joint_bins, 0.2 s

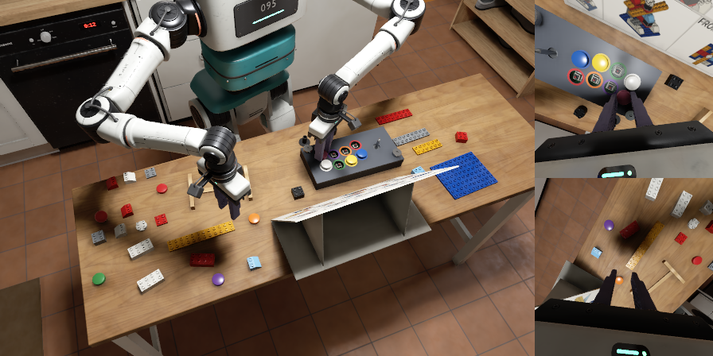R joints 71 61 -66 101 -98 99 116, 458 -341 154, 0 0 -100, -98 -19 0, 34. L joints 87 16 -103 98 -95 77 -79, 406 19 64, 0 0 -100, 31 -95 0, 31. Torso joints 388. Base. Camera 928 -543 1046, -46 31 -83, 57 82 -1

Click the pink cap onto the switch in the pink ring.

128 128 128 128 128 128 128 68 127 127 127 127 126 127 128 0 128 128 128 128
